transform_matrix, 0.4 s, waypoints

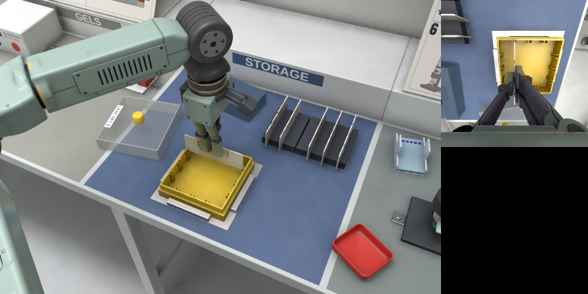R 724 -34 78, 0 0 -100, -96 26 0, 1. Base. Camera 204 -180 676, 64 16 -75, 20 -98 -4
matrix: -0.264 -0.965 -0.004 0.724 -0.965 0.264 0.001 -0.034 0.000 0.004 -1.000 0.078; gripper: 0.001
base: 0.000 0.000 0.000

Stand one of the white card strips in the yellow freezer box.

matrix: -0.264 -0.965 -0.004 0.723 -0.965 0.264 0.000 -0.034 0.001 0.004 -1.000 0.068; gripper: 0.000
